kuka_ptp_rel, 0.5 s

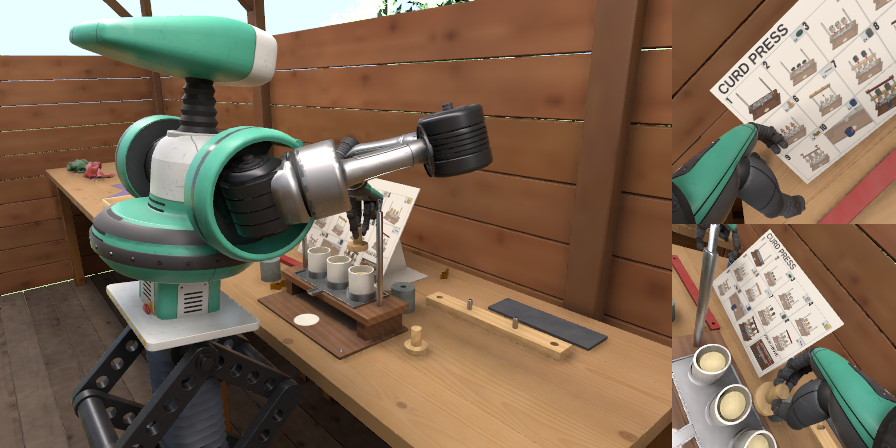R joints 114 33 -104 124 -117 63 -108, 424 32 205, 0 0 -100, 87 49 0, 13, tips 15 31 124, 25 60 125, 6 58 125, -10 42 56, -22 42 51. L joints 43 88 -41 97 87 -47 1, 513 462 153, 0 0 -100, -99 14 0, 69, tips 15 -5 125, 23 -89 125, 6 -89 126, -10 -40 66, -22 -39 59. Torso joints 236. Base. Camera -267 -839 553, 56 78 -28, 81 -59 -3

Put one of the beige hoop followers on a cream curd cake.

R: PTP_REL {A1 -0.93, A2 -3.48, A3 0.35, A4 3.37, A5 -2.97, A6 2.69, A7 6.64}
R: GRIP(0.6)
L: PTP_REL {A1 -0.03, A2 0.11, A3 -0.02, A4 0.08, A5 0.06, A6 0.07, A7 0.02}
L: GRIP(69.0)
